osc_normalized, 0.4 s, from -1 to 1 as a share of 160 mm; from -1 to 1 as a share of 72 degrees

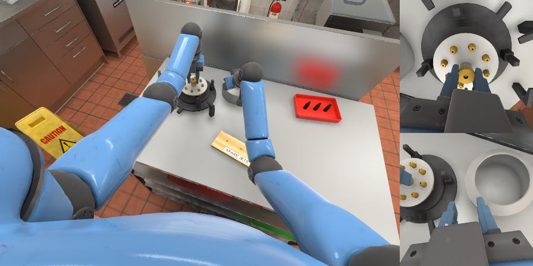R 710 4 1027, 54 27 -80, 44 -90 0, 38. L 732 180 1009, 0 0 -100, -13 99 0, 29. Base. Camera 97 14 1606, 50 11 -86, 21 -98 0

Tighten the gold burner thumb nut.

[0.000, 0.000, 0.000, 0.000, 0.000, 0.000, 0.18, 0.000, 0.000, 0.000, 0.000, 0.000, 0.024, 0.07, 0.000, 0.000, 0.000]
